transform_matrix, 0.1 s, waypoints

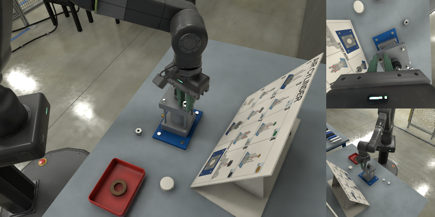R 644 -190 160, 0 0 -100, -56 83 0, 18. Base. Camera 501 -616 660, 12 64 -76, 97 -23 -4
matrix: -0.831 -0.556 -0.001 0.644 -0.556 0.831 -0.002 -0.190 0.002 -0.001 -1.000 0.160; gripper: 0.018
base: 0.000 0.000 0.000

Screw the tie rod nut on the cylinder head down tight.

matrix: -0.981 -0.194 -0.003 0.644 -0.194 0.981 -0.001 -0.189 0.003 -0.001 -1.000 0.160; gripper: 0.026
base: 0.001 0.000 0.000
